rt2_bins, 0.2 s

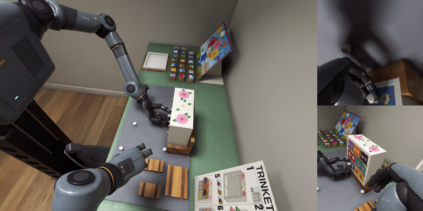R 454 -178 239, -20 37 -91, 88 48 1, 74, tips 17 1 124, 28 92 125, 6 92 125, -13 40 66. L 582 103 87, 96 -27 4, 10 49 86, 24, tips 17 -27 124, 25 -67 125, 6 -68 124, -13 -40 66. Base. Camera 547 -357 719, -1 64 -77, 100 4 2

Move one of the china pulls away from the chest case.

0 128 128 128 128 128 128 58 128 128 128 128 128 128 128 128 128 128 128 128 120 129 129 127 130 129 171 128 131 128 128 125 128 128 125 129 128 128 128 128 128 128
